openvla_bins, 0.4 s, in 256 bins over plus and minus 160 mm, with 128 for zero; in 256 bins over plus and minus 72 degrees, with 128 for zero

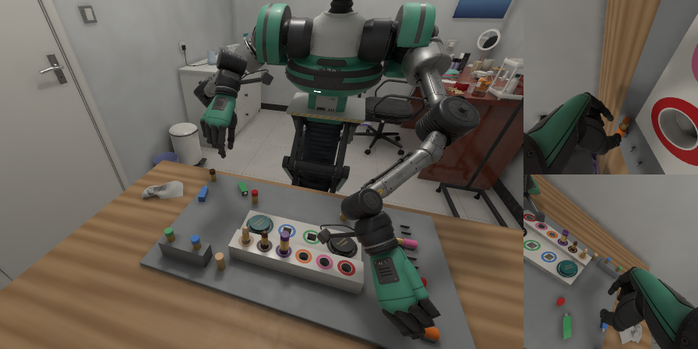R -95 -68 642, 0 81 59, -31 56 -77, 18, tips 15 24 124, 15 70 125, 6 43 75, -10 40 66, -21 39 59. L 276 260 428, 67 70 24, 31 -56 77, 15, tips 15 -26 124, 15 -68 125, 6 -43 74, -10 -40 66, -22 -39 60. Base. Camera 1292, 0 -81 -59

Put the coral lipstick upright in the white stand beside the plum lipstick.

128 128 128 128 128 128 48 128 128 128 128 128 128 128 128 128 128 128 128 128 128 128 128 141 138 128 128 127 17 127 123 128 128 132 128 128 128 128 128 128 128 128 128 128 128 128 128
